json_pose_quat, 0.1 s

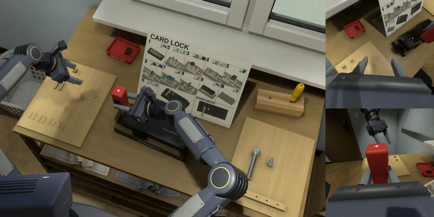R 519 87 231, 5 95 -30, 100 -4 2, 42. L 567 292 229, 40 -40 -82, -71 -71 0, 68. Base. Camera -81 -298 1413, 46 17 -87, 36 -93 1
{"right": {"position": [0.519, 0.087, 0.231], "rotation": [0.404, -0.579, -0.561, -0.433], "gripper": 0.042}, "left": {"position": [0.567, 0.292, 0.229], "rotation": [0.112, 0.882, -0.367, 0.274], "gripper": 0.068}, "base": [0.000, 0.000, 0.000]}

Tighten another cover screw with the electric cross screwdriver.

{"right": {"position": [0.520, 0.087, 0.229], "rotation": [0.403, -0.583, -0.560, -0.430], "gripper": 0.032}}
